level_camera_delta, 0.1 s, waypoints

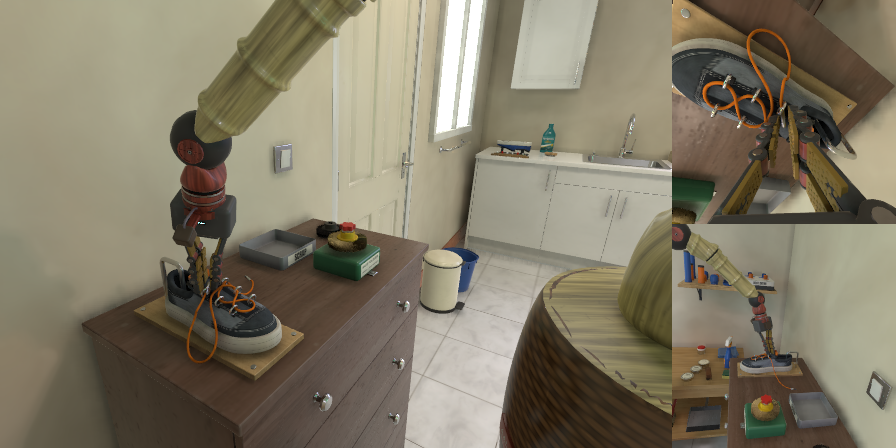R -235 325 605, -17 94 28, -99 -16 -3, 12. Base. Camera 440, 0 33 94, 100 -1 0

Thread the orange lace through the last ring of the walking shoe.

R499505501500500500501 B500500500
